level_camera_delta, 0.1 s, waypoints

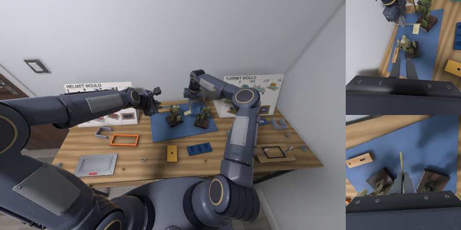R 116 627 609, -11 99 -2, 99 11 -1, 4. L -72 470 445, 41 73 54, 32 44 -84, 13. Base. Camera 743, 0 78 63, 100 0 0

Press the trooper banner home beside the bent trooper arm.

R500440490492521511496 L520490490520527499500 B500500501
